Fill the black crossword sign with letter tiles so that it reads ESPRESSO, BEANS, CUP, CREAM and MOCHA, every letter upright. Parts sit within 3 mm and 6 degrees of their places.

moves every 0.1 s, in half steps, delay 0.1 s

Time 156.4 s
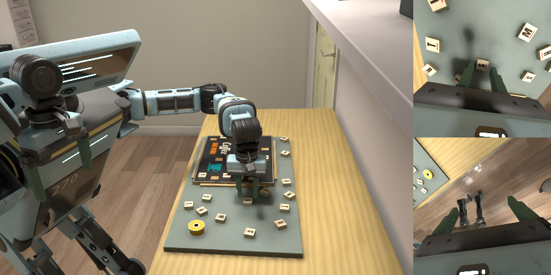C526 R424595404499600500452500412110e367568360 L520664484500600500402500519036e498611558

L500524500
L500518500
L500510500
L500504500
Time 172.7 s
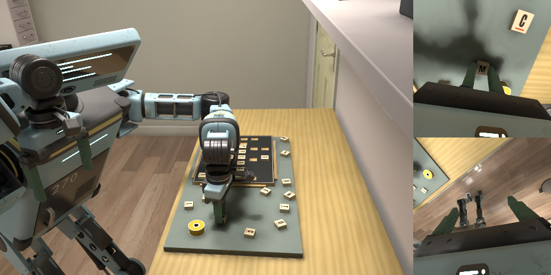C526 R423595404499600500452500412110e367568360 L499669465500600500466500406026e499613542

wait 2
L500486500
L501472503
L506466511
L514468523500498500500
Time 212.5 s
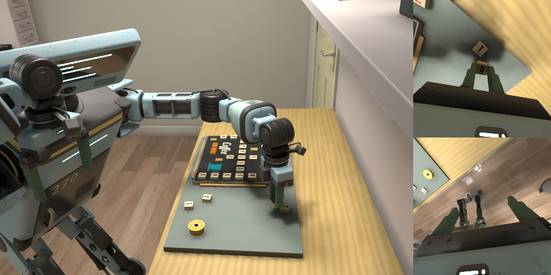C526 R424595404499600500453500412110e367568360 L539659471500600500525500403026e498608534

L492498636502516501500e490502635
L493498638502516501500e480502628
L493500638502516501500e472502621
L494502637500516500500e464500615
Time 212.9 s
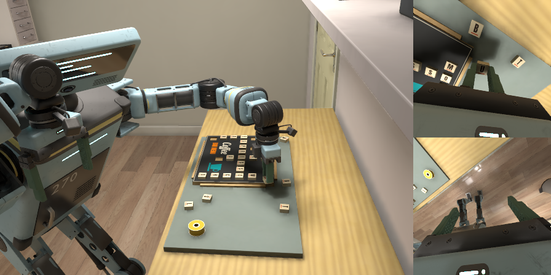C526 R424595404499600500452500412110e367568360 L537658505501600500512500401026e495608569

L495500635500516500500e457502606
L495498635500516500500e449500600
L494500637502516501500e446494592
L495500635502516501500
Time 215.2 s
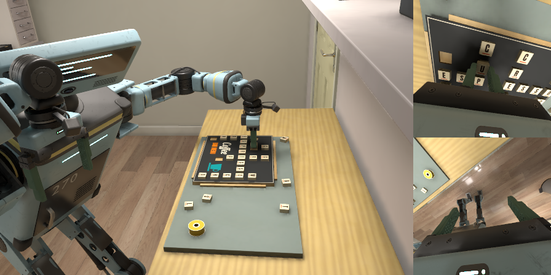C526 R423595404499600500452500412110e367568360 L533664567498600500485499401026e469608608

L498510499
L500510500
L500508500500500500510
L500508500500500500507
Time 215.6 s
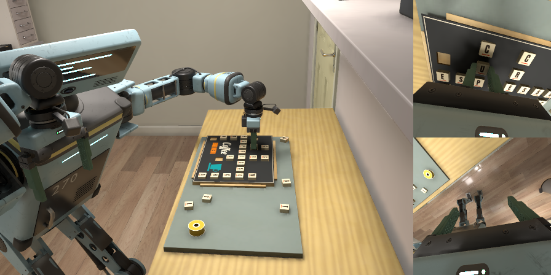C526 R423595404499600500452500412110e367568360 L533666567497600500485500401027e469608608

hold
hold
hold
hold
L500486500
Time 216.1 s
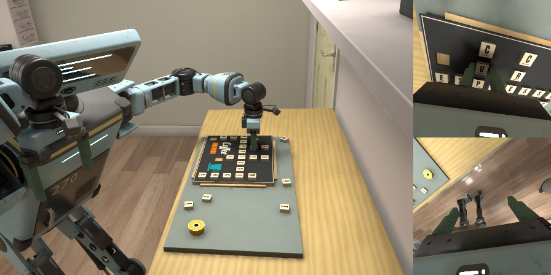C526 R424595404499600500452500412110e367568360 L533666567497600500485500401033e469609608

L501474498
L504472486
L510478472500498500503
L519482445500496500500
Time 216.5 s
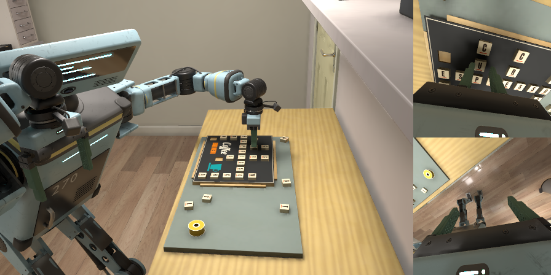C526 R423595404499600500452500412110e367568360 L534662565497600500485500401033e470608607

L526484418500496500500e549494451
L531490396500494500500
L536496385501492498500
L538502381501492498500
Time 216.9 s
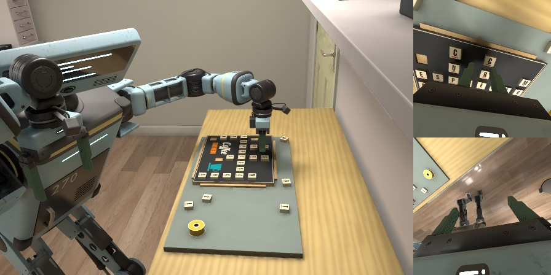C526 R423595404499600500452500412110e367568360 L541659543498600500490500400036e483608593

L538500379499492497500
L538502386499492497500
L534504395501492498500e542496403
L529510412501494498500
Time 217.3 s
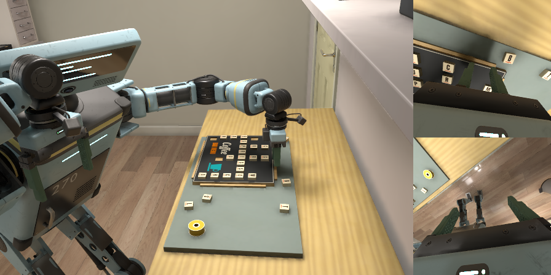C526 R424595404499600500452500412110e367568360 L549659519499600501496500400036e494608571

L523514431499496497500
L515516454498496499500
L509514473
L503510488
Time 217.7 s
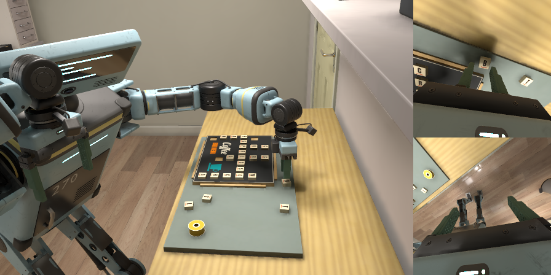C526 R424595404499600500452500412110e367568360 L553662508499600500499500400036e497609562

L502508496
hold
L500502500
hold
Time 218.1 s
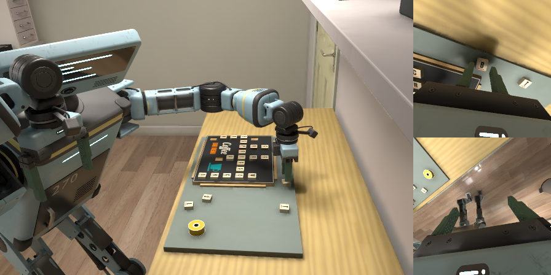C526 R424595404499600500452500412110e367568360 L553663507500600500499500400036e497610560

hold
hold
L499514502
L499524502
L499524502
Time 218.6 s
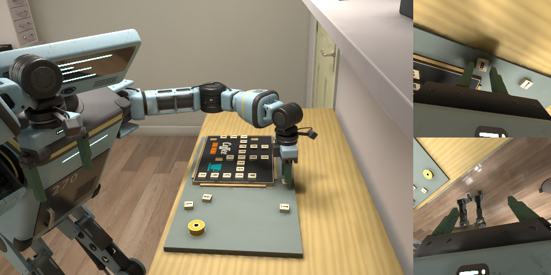C526 R423595404499600500452500412110e367568360 L553666507500600500499500400036e497610560

L500516500
L500510500
hold
L500502500
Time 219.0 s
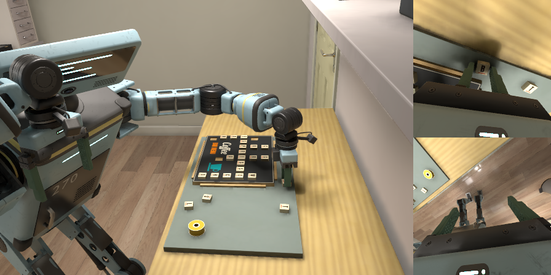C526 R424595404499600500452500412110e367568360 L553669507500600500499500400036e497612560

L500502500500500500464
L500500500
hold
hold
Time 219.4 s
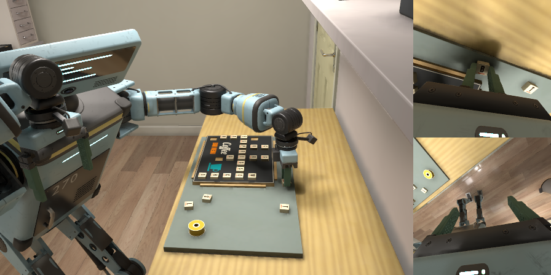C526 R424595404499600500452500412110e367568360 L553669507500600500499500400026e497612560

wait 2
L500486500
L499474502
L498468514
L493468532500502500500
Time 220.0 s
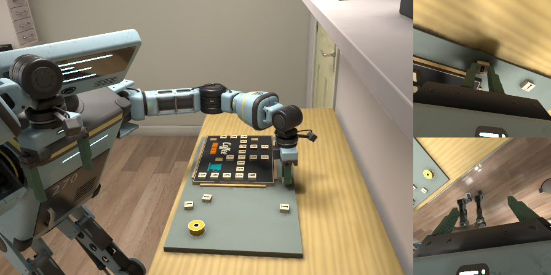C526 R424595404499600500452500412110e367568360 L553665508500600500499500400026e497610561

L487470562500504500500e486480557
L483476591500504500500
L477482614500506500500
L474488628500506500500
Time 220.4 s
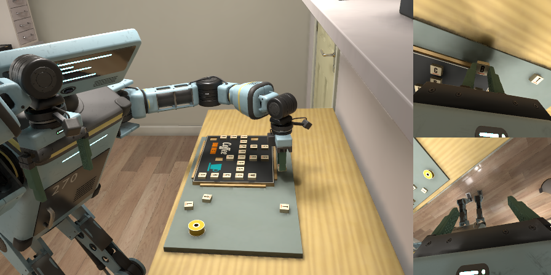C526 R424595404499600500452500412110e367568360 L550659523500600500496500400026e492608578

L474494632500506500500
L473498634502506501500
L473500634502506501500
L474500632500506500500
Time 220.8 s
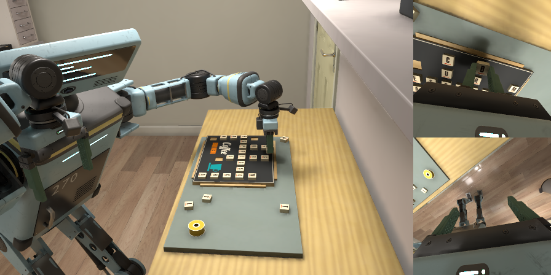C526 R424595404499600500452500412110e367568360 L544658548500600500492500400026e482608594

L474500626500506500500
L476500618502506501500
L482506599502504501500
L487512577500504500500
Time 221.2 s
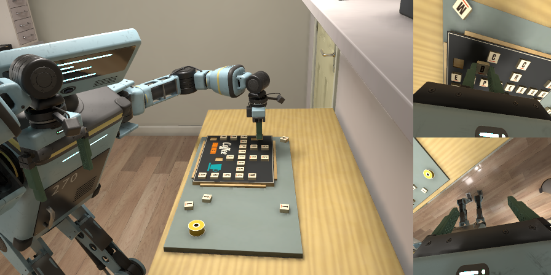C526 R423595404499600500452500412110e367568360 L538658576500600500487500401026e469607608

L490516550
L494516530
L499516513502500501500
L501514503
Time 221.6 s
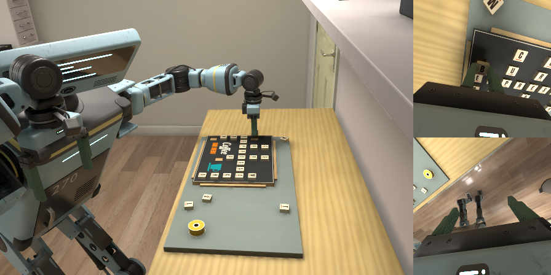C526 R423595404499600500452500412110e367568360 L536661588500600500486500401026e463607613

L500510500
L498506499
L498504499
hold
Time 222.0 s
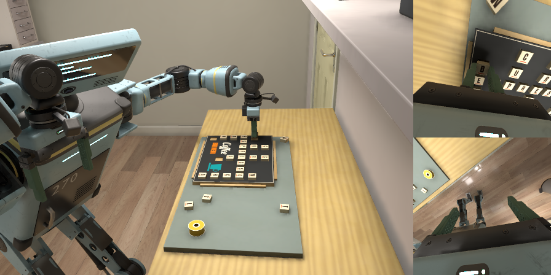C526 R424595404499600500452500412110e367568360 L536663588500600500485500401026e463607613

hold
hold
L501504498
L501508498499500502500
L501512498
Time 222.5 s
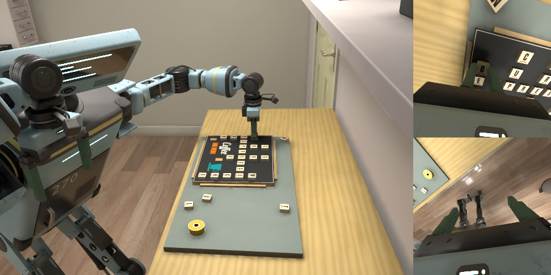C526 R424595404499600500452500412110e367568360 L536664588500600500485500401026e463607613

L500512500499500502500
L500512500
L500510500500500500510
L500506500500500500507
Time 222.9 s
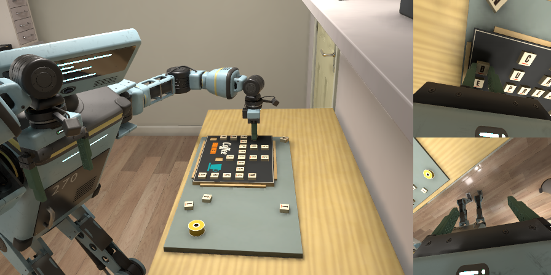C526 R423595404499600500453500412110e367568360 L536667588498600500485499401026e464608612

hold
hold
hold
hold
L500488500
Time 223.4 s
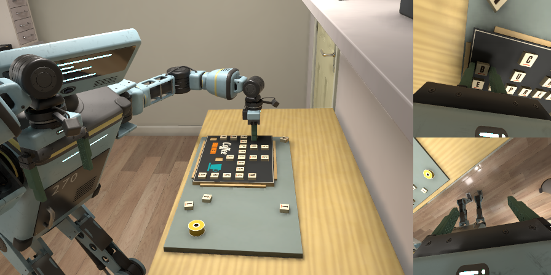C526 R424595404499600500452500412110e367568360 L536667588498600500485499401033e464608612

L502476501
L512472498500506500500
L526476496500516500503
L548480494501528498500
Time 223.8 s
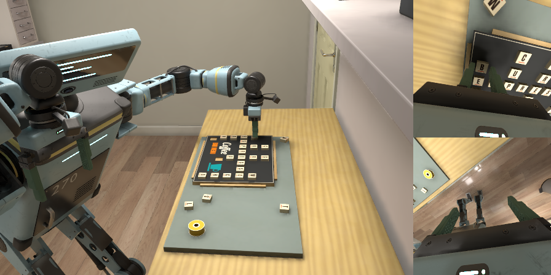C526 R423595404499600500452500412110e367568360 L538662588498600500480499402036e466608611

L570486493501540498500e556494454
L585492490501548498500
L592494489502550496500
L577506492503544497500
